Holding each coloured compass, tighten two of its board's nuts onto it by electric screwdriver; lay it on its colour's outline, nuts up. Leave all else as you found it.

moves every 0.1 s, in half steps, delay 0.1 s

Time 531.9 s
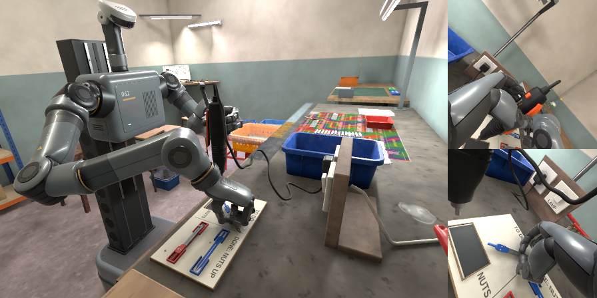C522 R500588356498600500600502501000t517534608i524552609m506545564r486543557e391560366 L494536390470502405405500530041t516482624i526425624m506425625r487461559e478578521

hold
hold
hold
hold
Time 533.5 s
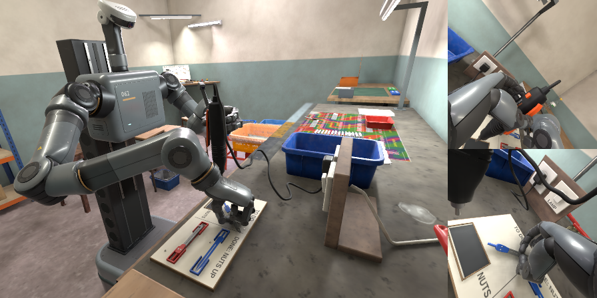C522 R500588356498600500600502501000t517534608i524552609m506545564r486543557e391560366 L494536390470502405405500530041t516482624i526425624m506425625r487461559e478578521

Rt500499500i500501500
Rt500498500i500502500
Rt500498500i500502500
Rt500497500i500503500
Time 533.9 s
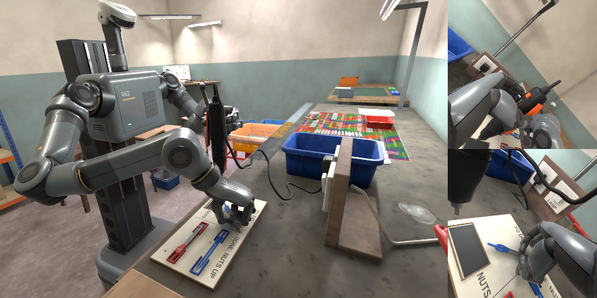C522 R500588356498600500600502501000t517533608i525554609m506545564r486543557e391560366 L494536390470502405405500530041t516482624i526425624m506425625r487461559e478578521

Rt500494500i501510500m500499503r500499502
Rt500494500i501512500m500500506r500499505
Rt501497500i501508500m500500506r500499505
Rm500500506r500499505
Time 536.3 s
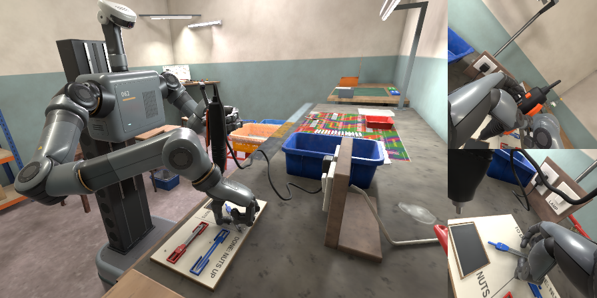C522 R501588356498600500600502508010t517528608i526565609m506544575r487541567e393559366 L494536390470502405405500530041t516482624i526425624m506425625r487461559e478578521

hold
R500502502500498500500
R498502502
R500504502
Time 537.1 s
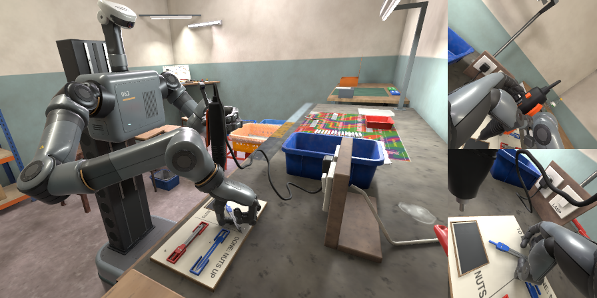C522 R502589356498600499599502511010t517528608i526564609m506544575r487541567e393559366 L494536390470502405405500530041t516482624i526425624m506425625r487461559e478578521

R498500502
hold
hold
hold
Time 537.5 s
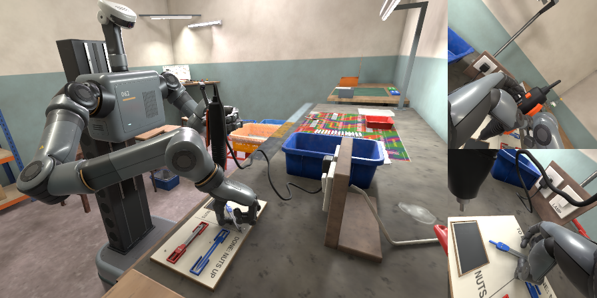C522 R502589356498600499599502511009t517528608i526564609m506544575r487541567e393559366 L494536390470502405405500530041t516482624i526425624m506425625r487461559e478578521

hold
Ri500501501
hold
hold
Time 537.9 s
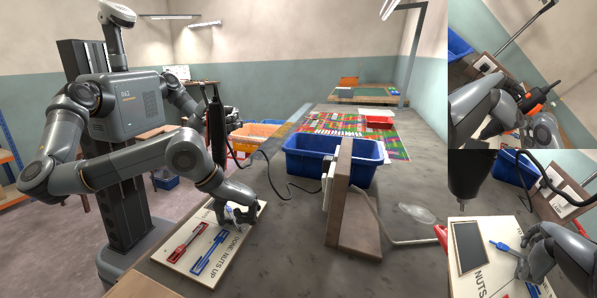C522 R502589356498600499599502511009t517528608i526564609m506544575r487541567e393559366 L494536390470502405405500530041t516482624i526425624m506425625r487461559e478578521

hold
hold
hold
hold
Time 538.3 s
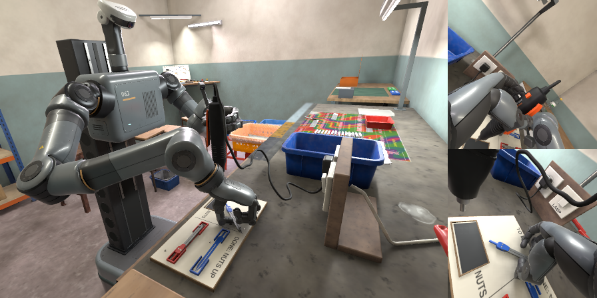C522 R502589356498600499599502511009t517528608i526565609m506544575r487541567e393559366 L494536390470502405405500530041t516482624i526425624m506425625r487461559e478578521

hold
hold
hold
hold
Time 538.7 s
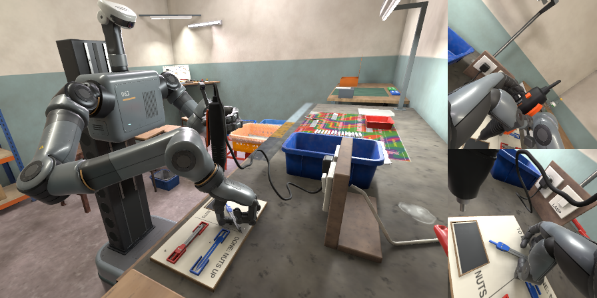C522 R502589356498600499599502511009t517528608i526565609m506544575r487541567e393559366 L494536390470502405405500530041t516482624i526425624m506425625r487461559e478578521

hold
hold
Ri500501500
hold
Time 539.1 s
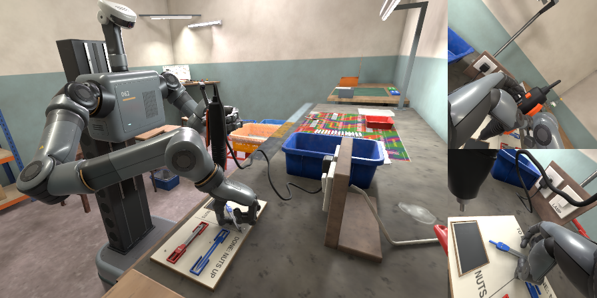C522 R502589356498600499599502511009t517528608i526565609m506544575r487541567e393559366 L494536390470502405405500530041t516482624i526425624m506425625r487461559e478578521

hold
hold
hold
hold
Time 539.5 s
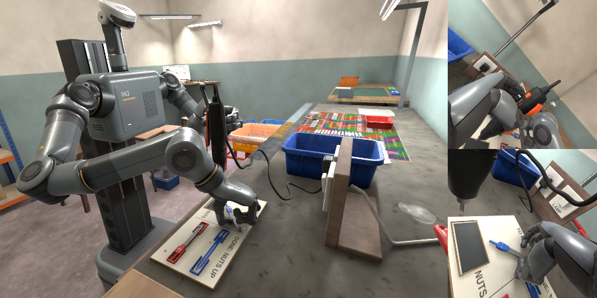C522 R502589356498600499599502511009t517528608i526565609m506544575r487541567e393559366 L494536390470502405405500530041t516482624i526425624m506425625r487461559e478578521

hold
hold
Ri500501501
hold
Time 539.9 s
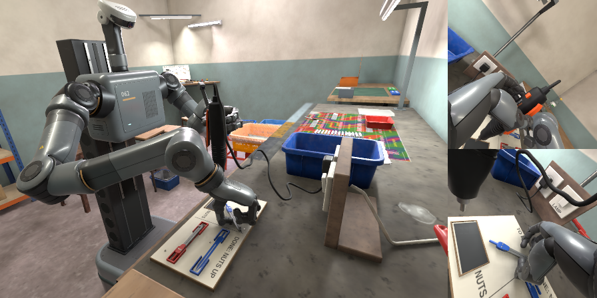C522 R502589356498600499599502511009t517528608i526565609m506544575r487541567e393559366 L494536390470502405405500530041t516482624i526425624m506425625r487461559e478578521

hold
hold
hold
hold
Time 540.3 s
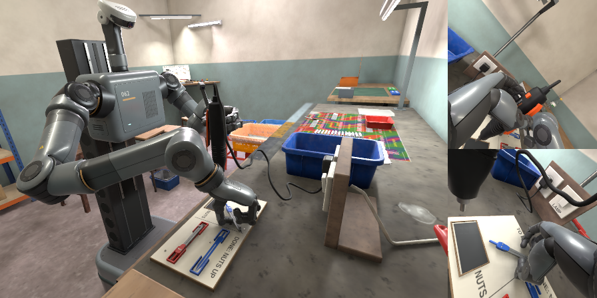C522 R502589356498600499599502511009t517528608i526565609m506544575r487541567e393559366 L494536390470502405405500530041t516482624i526425624m506425625r487461559e478578521

hold
hold
hold
hold
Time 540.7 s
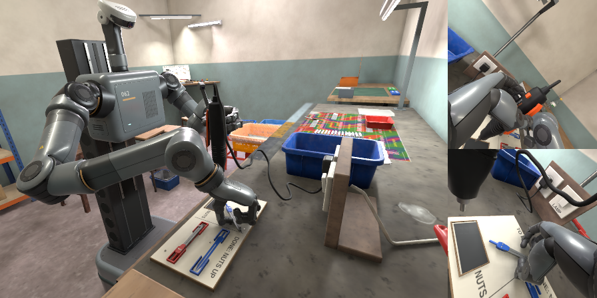C522 R502589356498600499599502511009t517528608i526565609m506544575r487541567e393559366 L494536390470502405405500530041t516482624i526425624m506425625r487461559e478578521

hold
hold
hold
hold
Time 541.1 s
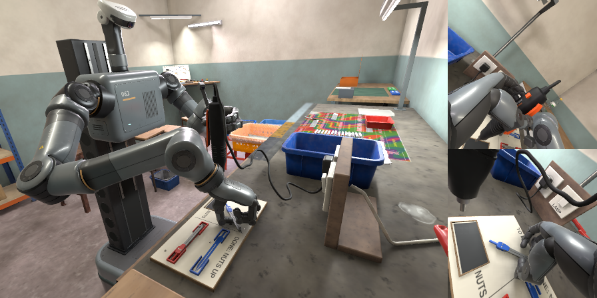C522 R502589356498600499599502511009t517528608i526565609m506544575r487541567e393559366 L494536390470502405405500530041t516482624i526425624m506425625r487461559e478578521

hold
Ri500500501
hold
hold
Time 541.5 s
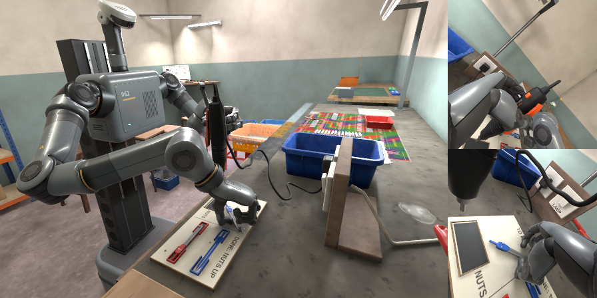C522 R502589356498600499599502511009t517528608i526564609m506544575r487541567e393559366 L494536390470502405405500530041t516482624i526425624m506425625r487461559e478578521

Ri500501501
hold
hold
hold
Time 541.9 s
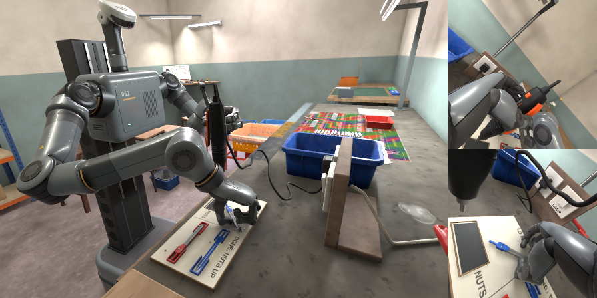C522 R502589356498600499599502511009t517528608i526564609m506544575r487541567e393559366 L494536390470502405405500530041t516482624i526425624m506425625r487461559e478578521

hold
R500498500t500505500i499495500
R500496500
Ri499494499
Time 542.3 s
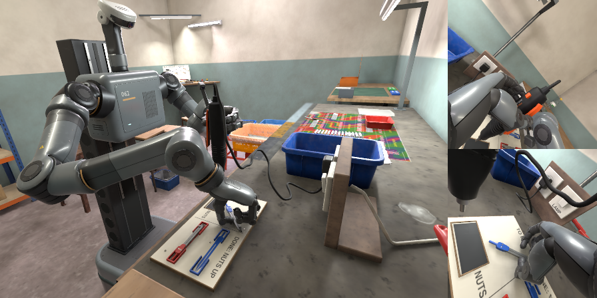C522 R502588356497600499599503511004t517531608i525561610m506544575r487541567e393559366 L494536390470502405405500530041t516482624i526425624m506425625r487461559e478578521

Ri499494499
Ri499495500
Rt500502500i499495500
Rt500504500i499495500
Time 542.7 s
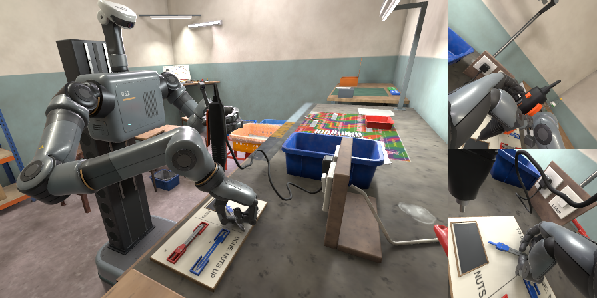C522 R502588356498600499599503511000t517533608i525554609m506544575r487541567e393559366 L494536390470502405405500530041t516482624i526425624m506425625r487461559e478578521

Rt500500499i500499500
Rt501502498i500497498r500500499
Rt501503498i500496497m500500497r500500497
Rt501505498i500495497
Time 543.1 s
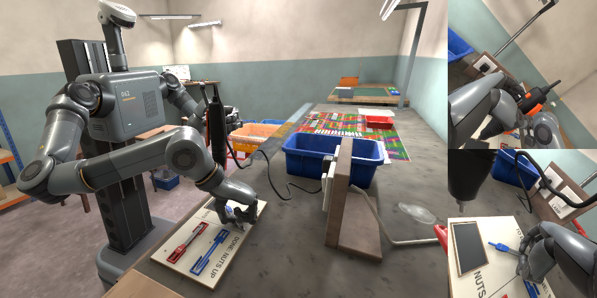C522 R502588356498600499599502511000t517533607i525553609m506544574r487541566e394559366 L494536390470502405405500530041t516482624i526425624m506425625r487461559e478578521

Rt501506498m500500497r500500497
Ri500494497m500500497r500500497
Rt501507498i499494496m500500497r500500497
hold
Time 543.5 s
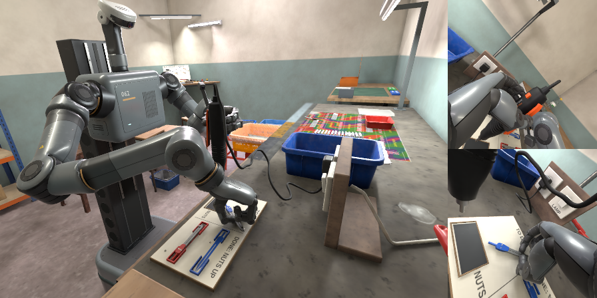C522 R502588356498600499599502511000t517534607i525554609m506544570r487541562e393559366 L494536390470502405405500530041t516482624i526425624m506425625r487461559e478578521

Rt501508497i499492495m500500497r500500497
hold
Rm500500497r500501497
hold
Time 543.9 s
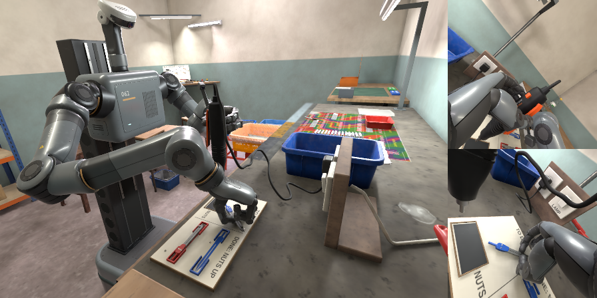C522 R502588356498600499599503511000t517534608i525554609m506544567r487541559e393559366 L494536390470502405405500530041t516482624i526425624m506425625r487461559e478578521

Rm500501497
Rr500501499
hold
hold
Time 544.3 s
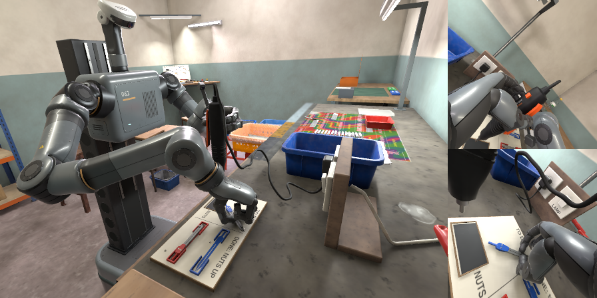C522 R502588356498600499599503511000t517534608i525554609m506545564r487542557e393559366 L494536390470502405405500530041t516482624i526425624m506425625r487461559e478578521

hold
hold
hold
hold
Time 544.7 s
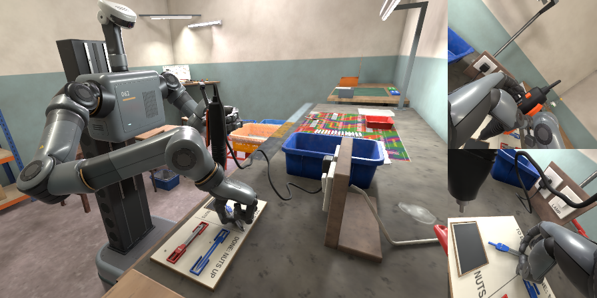C522 R502588356498600499599503511000t517534608i525554609m506545563r486542557e393559366 L494536390470502405405500530041t516482624i526425624m506425625r487461559e478578521

hold
hold
hold
hold
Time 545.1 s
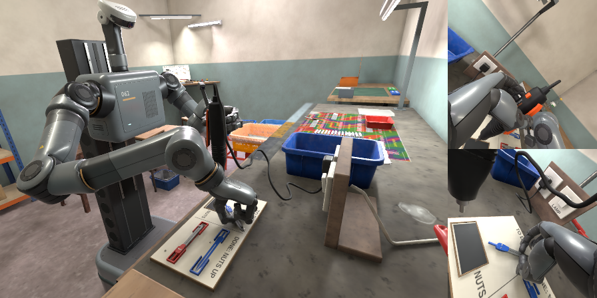C522 R502588356498600499599503511000t517534608i525554609m506545563r486542557e393559366 L494536390470502405405500530041t516482624i526425624m506425625r487461559e478578521

hold
hold
hold
hold
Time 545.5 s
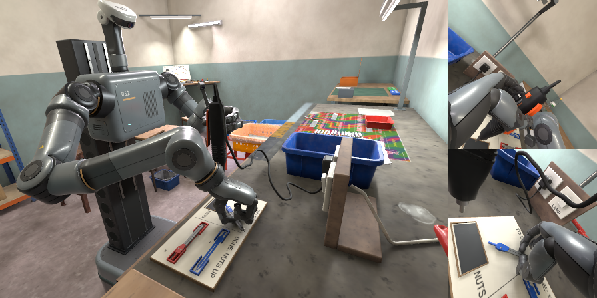C522 R502588356498600499599503511000t517534608i525554609m506545563r486542557e393559366 L494536390470502405405500530041t516482624i526425624m506425625r487461559e478578521

hold
hold
hold
hold
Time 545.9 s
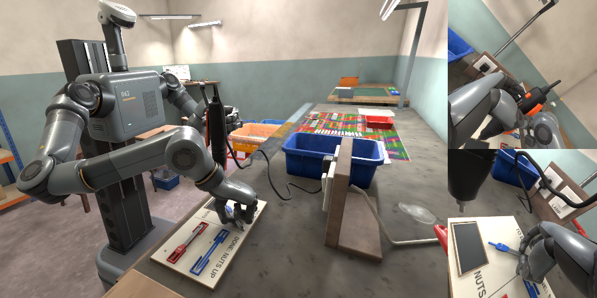C522 R502588356498600499599503511000t517534608i525554609m506545563r486542557e393559366 L494536390470502405405500530041t516482624i526425624m506425625r487461559e478578521

hold
L504502482t502484497i500505499m500506498r500498507
L507508461t503471493i499512498m500512497r500498505
L509514443t504460486i499518496m500518494r500498500
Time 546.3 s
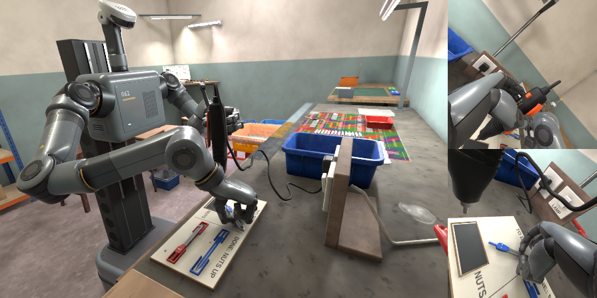C522 R502588356498600499599503511000t516534608i524553609m506545563r486542557e394559366 L495537386470502405405500530040t516482624i526425624m506425624r487460563e477578517

L510516435t505461487r500500497
L509514441r500500497
L508512453t507464488r500500497e496490459
L507510468e496492474
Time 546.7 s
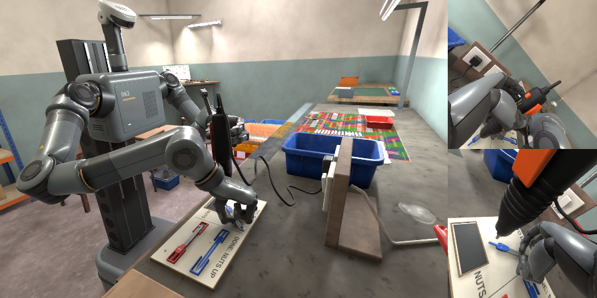C522 R502588356498600499599502511000t516534608i524553609m506545563r486542557e393559366 L496540375470502405405500530037t514479624i526426625m506425624r487459560e475577508

L504510482
L501506492r500499498
hold
hold
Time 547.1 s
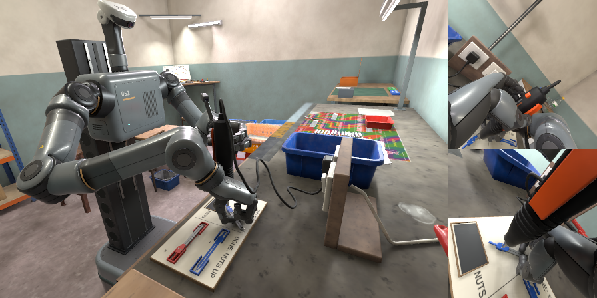C522 R502588356498600499599502511000t516534608i524553609m506545563r486542557e393559366 L497542371470502405405500530037t515479624i526426625m506425624r487458557e474576504

hold
hold
hold
Rt502508497r500498500
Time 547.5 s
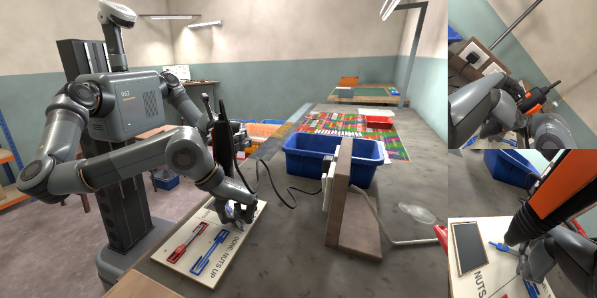C522 R502588356498600499599502511000t516534608i524553609m506545563r486542557e393559366 L497542371470502405405500530037t515479624i526426625m506425624r487458557e474576504

hold
hold
Rr500499501
Rr500499501
